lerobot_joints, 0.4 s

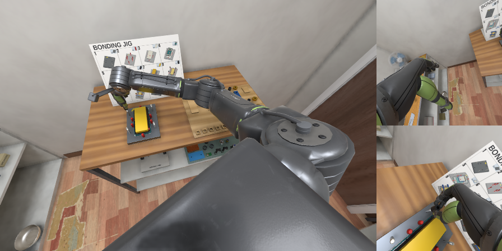R joints 63 20 -64 80 36 -73 46, 612 -59 99, 0 0 -100, 99 14 0, 10, tips 15 33 124, 23 58 125, 6 57 125, -10 43 56, -22 42 51. L joints 126 70 -73 101 92 -105 31, 402 371 477, 0 0 -100, -100 0 0, 96, tips 15 12 123, 21 -106 124, 4 -106 125, -13 -107 122, -28 -104 102. Torso joints 425. Base. Head -37 56. Camera 80 -40 582, 44 -33 -83, -60 -80 0
{"right_j1.pos": 63.1, "right_j2.pos": 19.6, "right_j3.pos": -64.3, "right_j4.pos": 80.1, "right_j5.pos": 35.7, "right_j6.pos": -73.2, "right_j7.pos": 46.2, "right_grip.pos": 10, "right_thumb_x.pos": 15.3, "right_thumb_y.pos": 32.8, "right_thumb_z.pos": 124.3, "right_index_x.pos": 23.4, "right_index_y.pos": 58.3, "right_index_z.pos": 125.2, "right_middle_x.pos": 6.0, "right_middle_y.pos": 56.8, "right_middle_z.pos": 125.1, "right_ring_x.pos": -9.8, "right_ring_y.pos": 42.7, "right_ring_z.pos": 55.6, "right_little_x.pos": -21.8, "right_little_y.pos": 41.8, "right_little_z.pos": 50.7, "left_j1.pos": 125.6, "left_j2.pos": 70.2, "left_j3.pos": -73.5, "left_j4.pos": 100.7, "left_j5.pos": 92.4, "left_j6.pos": -105.0, "left_j7.pos": 30.8, "left_grip.pos": 100, "left_thumb_x.pos": 15.1, "left_thumb_y.pos": 12.0, "left_thumb_z.pos": 123.1, "left_index_x.pos": 21.1, "left_index_y.pos": -105.7, "left_index_z.pos": 124.2, "left_middle_x.pos": 4.0, "left_middle_y.pos": -106.2, "left_middle_z.pos": 125.3, "left_ring_x.pos": -12.5, "left_ring_y.pos": -106.9, "left_ring_z.pos": 121.5, "left_little_x.pos": -28.1, "left_little_y.pos": -104.4, "left_little_z.pos": 102.2, "t1.pos": 425.0, "forward.pos": 0.0, "left.pos": 0.0, "turn_left.pos": 0.0, "pan.pos": -36.5, "tilt.pos": 56.2}

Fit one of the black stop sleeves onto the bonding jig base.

{"right_j1.pos": 62.8, "right_j2.pos": 19.5, "right_j3.pos": -64.4, "right_j4.pos": 80.1, "right_j5.pos": 35.4, "right_j6.pos": -73.0, "right_j7.pos": 46.4, "right_grip.pos": 0, "right_thumb_x.pos": 16.2, "right_thumb_y.pos": 46.1, "right_thumb_z.pos": 120.2, "right_index_x.pos": 22.2, "right_index_y.pos": 52.1, "right_index_z.pos": 123.2, "right_middle_x.pos": 5.7, "right_middle_y.pos": 49.8, "right_middle_z.pos": 121.7, "right_ring_x.pos": -10.0, "right_ring_y.pos": 42.6, "right_ring_z.pos": 55.6, "right_little_x.pos": -21.1, "right_little_y.pos": 40.9, "right_little_z.pos": 51.3, "left_j1.pos": 125.6, "left_j2.pos": 70.2, "left_j3.pos": -73.5, "left_j4.pos": 100.7, "left_j5.pos": 92.4, "left_j6.pos": -105.0, "left_j7.pos": 30.8, "left_grip.pos": 100, "left_thumb_x.pos": 15.1, "left_thumb_y.pos": 12.0, "left_thumb_z.pos": 123.1, "left_index_x.pos": 21.1, "left_index_y.pos": -105.6, "left_index_z.pos": 124.2, "left_middle_x.pos": 4.0, "left_middle_y.pos": -106.2, "left_middle_z.pos": 125.3, "left_ring_x.pos": -12.5, "left_ring_y.pos": -106.9, "left_ring_z.pos": 121.5, "left_little_x.pos": -28.1, "left_little_y.pos": -104.4, "left_little_z.pos": 102.2, "t1.pos": 425.0, "forward.pos": 0.0, "left.pos": 0.0, "turn_left.pos": 0.0, "pan.pos": -36.5, "tilt.pos": 56.2}
